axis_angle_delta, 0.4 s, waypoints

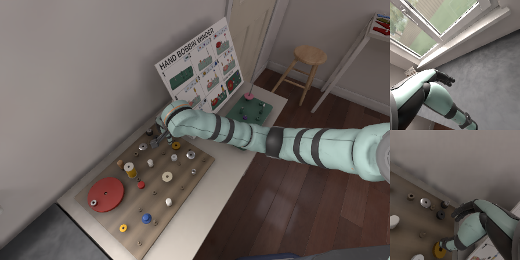R 456 -526 74, -1 0 -100, 45 -89 -1, 47, tips 13 9 105, 20 70 106, 5 69 106. L 538 159 318, 0 0 -100, -100 0 0, 81, tips 13 10 103, 18 -89 104, 3 -90 105. Base. Camera 402 -136 612, -7 -60 -79, -100 8 3

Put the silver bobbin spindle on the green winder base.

right position: 6.6 -6.0 -1.0; rotation: -0.05 -0.10 -0.99 8.7; gripper: 4.8; thumb: 0.0 -0.1 0.0; index: 0.0 -0.1 0.0; middle: 0.0 0.0 0.0
left position: 0.0 0.0 0.0
